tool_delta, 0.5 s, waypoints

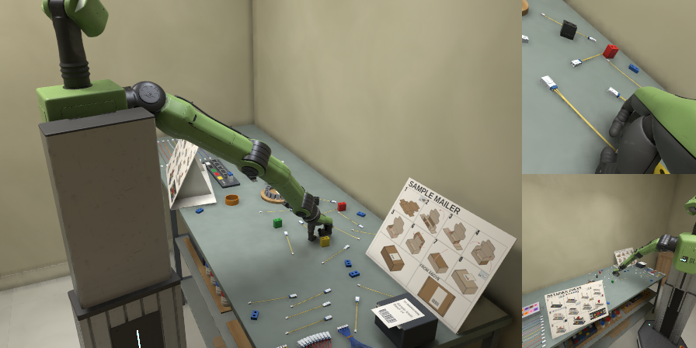R 199 917 1472, -1 100 5, 75 -3 66, 8, tips 18 31 106, 18 63 108, 6 43 74, -10 40 66. Base. Camera 913, 0 41 91, 100 1 0

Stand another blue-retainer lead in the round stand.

R499502500500500500493t500505500i501491500m500500501r500500501 B500500500
